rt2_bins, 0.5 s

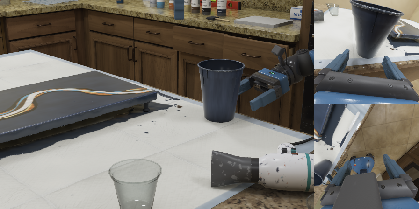R 682 -216 230, 0 0 -100, 0 -100 0, 94. L 517 72 43, 83 45 -33, 47 -88 0, 94. Camera 725 1288 450, 2 -94 -33, -100 -2 -1

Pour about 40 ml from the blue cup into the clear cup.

0 128 128 128 128 128 128 0 165 147 116 128 128 128 0
